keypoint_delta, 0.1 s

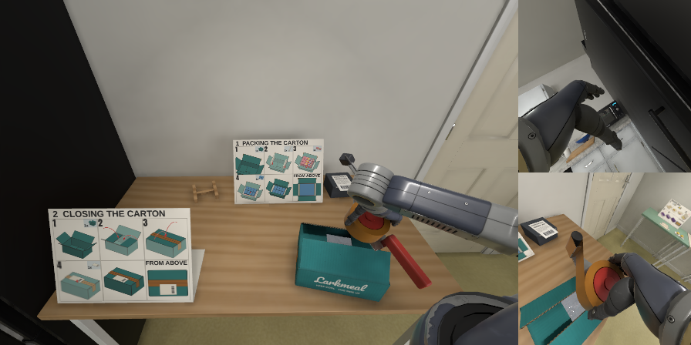R 299 463 427, -9 97 24, 95 1 31, 96, tips 16 -9 123, 21 108 122, 4 107 125, -13 103 122, -28 101 104. L -623 348 -2, -79 50 36, 45 87 -22, 96, tips 15 12 123, 21 -105 125, 4 -106 126, -13 -107 122, -28 -103 103. Base. Head -20 36. Camera 737, 0 58 81, 100 0 0

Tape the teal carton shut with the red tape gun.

R501498498511501504491501498t497531501i500478505m500478501r502490501l500501499 L502499498499500501499500500t500501500i500499499m500500499l500499499 B489486429 E500500
